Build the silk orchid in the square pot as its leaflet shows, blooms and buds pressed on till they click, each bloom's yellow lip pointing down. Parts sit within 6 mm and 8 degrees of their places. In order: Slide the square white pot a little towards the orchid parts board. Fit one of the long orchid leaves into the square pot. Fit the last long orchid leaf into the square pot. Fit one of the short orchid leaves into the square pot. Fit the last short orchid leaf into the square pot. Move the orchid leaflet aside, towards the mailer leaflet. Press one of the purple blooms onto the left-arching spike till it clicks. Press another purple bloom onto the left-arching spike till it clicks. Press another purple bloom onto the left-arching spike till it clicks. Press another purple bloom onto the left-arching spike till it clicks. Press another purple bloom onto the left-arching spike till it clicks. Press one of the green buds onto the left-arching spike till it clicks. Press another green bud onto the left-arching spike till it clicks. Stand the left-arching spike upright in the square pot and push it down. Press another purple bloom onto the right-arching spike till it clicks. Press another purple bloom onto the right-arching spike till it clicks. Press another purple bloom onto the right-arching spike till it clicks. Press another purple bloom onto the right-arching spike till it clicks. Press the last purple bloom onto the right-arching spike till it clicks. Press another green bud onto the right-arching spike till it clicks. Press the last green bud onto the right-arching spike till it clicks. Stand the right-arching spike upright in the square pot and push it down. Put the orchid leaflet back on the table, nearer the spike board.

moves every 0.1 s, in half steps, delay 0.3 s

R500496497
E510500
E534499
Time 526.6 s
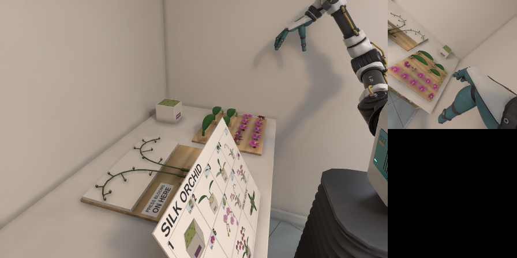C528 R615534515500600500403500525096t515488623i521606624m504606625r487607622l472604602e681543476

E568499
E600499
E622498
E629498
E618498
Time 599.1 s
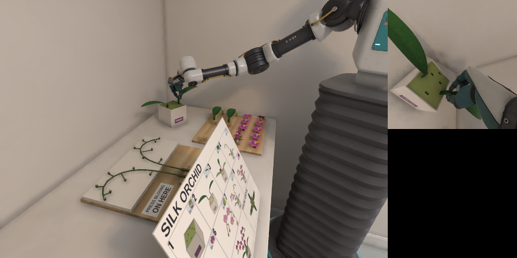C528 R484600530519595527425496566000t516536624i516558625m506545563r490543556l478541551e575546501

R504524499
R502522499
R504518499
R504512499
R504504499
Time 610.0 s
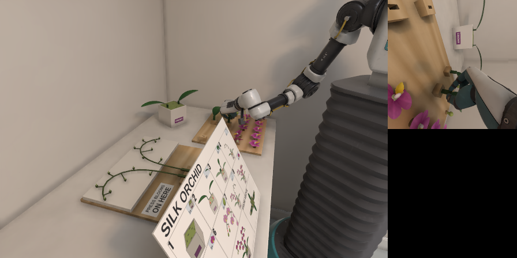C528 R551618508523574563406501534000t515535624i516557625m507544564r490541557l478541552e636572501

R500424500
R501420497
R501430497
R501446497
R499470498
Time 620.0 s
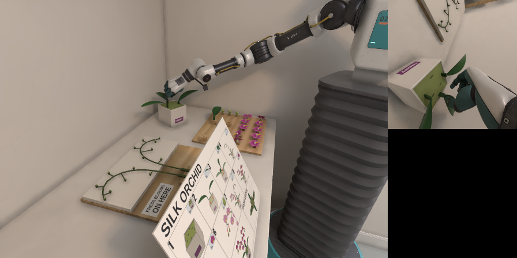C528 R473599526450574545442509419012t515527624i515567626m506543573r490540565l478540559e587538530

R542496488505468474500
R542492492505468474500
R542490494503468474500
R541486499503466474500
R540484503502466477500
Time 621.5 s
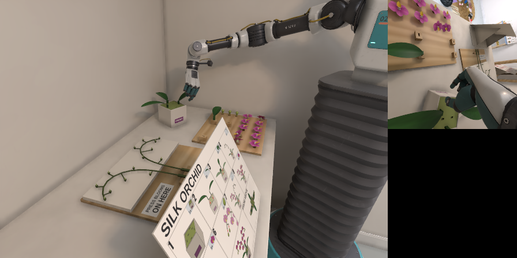C528 R500597520465593512538526411013t515527624i515567626m506544574r490540566l479539559e581522532

R547518489501460487500
R551522490500460485500
R551524490502462485500
R556526491501462483500
R558528492501464481500
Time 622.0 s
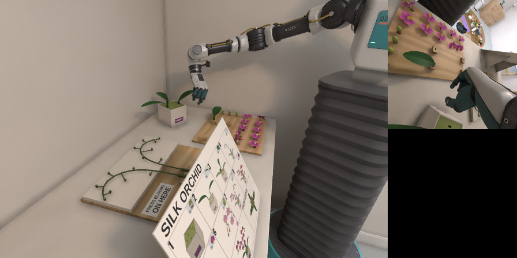C528 R510601518473596502568521430013t515527624i515567626m506544574r490540566l479539559e581528530

R560528493500464479500
R559526496498468480500
R555524497499472482500
R546518500500478484500
R537512498501484487500
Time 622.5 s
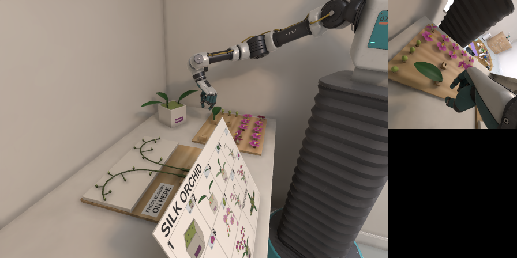C528 R524609516488599495589508455013t515527624i515567626m506544574r490540566l479539559e582536526

R524506497500490492500
hold
hold
hold
hold
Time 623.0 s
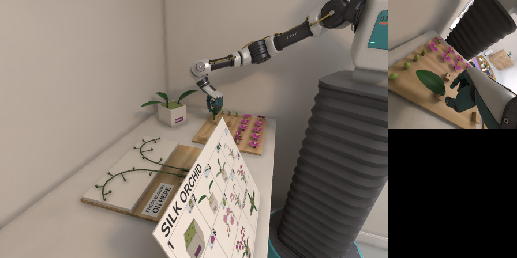C528 R532613516498600494594499466013t515527624i515567626m506544574r490540566l479539559e583540524

hold
R502498499
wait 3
R503506497
R505516496
R507524496
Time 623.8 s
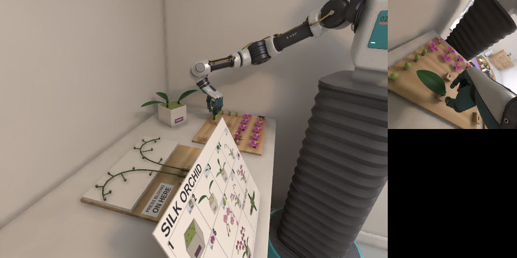C528 R532613516498600494594499466013t515527624i515567626m506544574r490540566l479539559e583540524

R506524498502500499500
R504522499
R503514497
R503506497500500500500
hold
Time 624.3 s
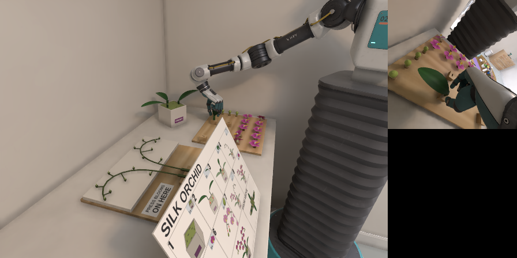C528 R532619516499600494594499466013t515527624i515567626m506544574r490540566l479539559e582544519

hold
hold
R504496499t500504500i500494500
hold
Rt500504500i500494500
Rt500504500i501494500
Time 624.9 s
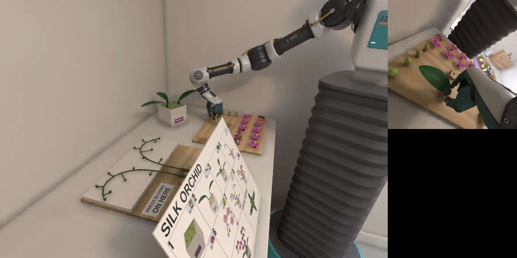C528 R532621516499600494594499466010t515529624i515564626m506544574r490540566l479539559e582545517

Ri501494500
Rt500503500i501494500
Rt500499500i500498499
Rt501505498i501493497m500500499r500500499
Rt501511497i502488496m500500497r500500497l500500498
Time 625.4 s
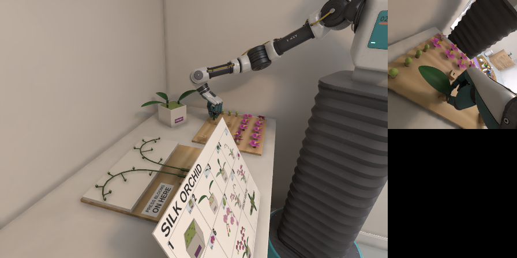C528 R532621516499600494594499466003t515533624i516557626m506544574r490540566l479539559e582545517

Rt502515496i503486495
Rt501514496m500500497r500500497l501500497
Ri502485494m500500497r500500497
Rm500500497r500500497l501501498
Rm500500497r500500497l500500498
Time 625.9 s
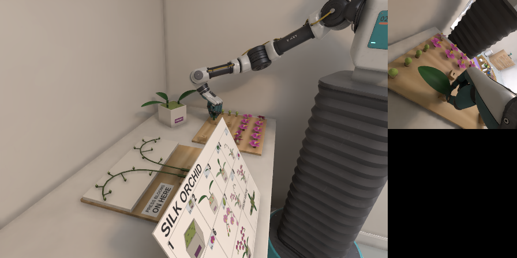C528 R532621516499600494594499466001t515534624i517556626m506544571r490540563l479539557e582545517

hold
R504494499m500500497r500501497l500500498
R504486499
R504478499m500500497l500501498
R504468499
R502460501m500501497r499501499
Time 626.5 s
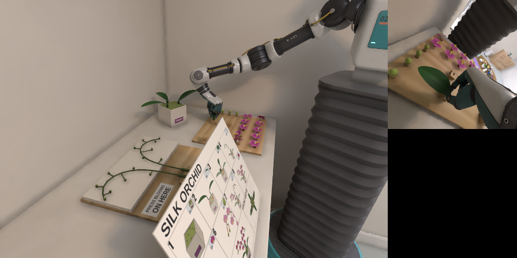C528 R532620516499600494594499466001t515534624i516556626m506544567r490540558l479540553e582545518

R502450501
R502440499500502500500t502514495l500501499
R497418497500506500500r500501499
R492396492500512500500
R480384487500520500500
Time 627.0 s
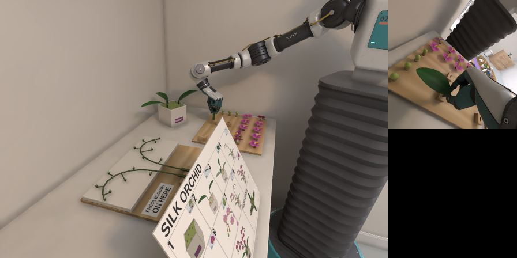C528 R532612516499600494594499466001t515534624i516556625m506545563r490542557l478541552e583538526

R472386481499528498500
R462396477499536498500
R459410474499538498500
R457424473499540498500
R457434473499540498500
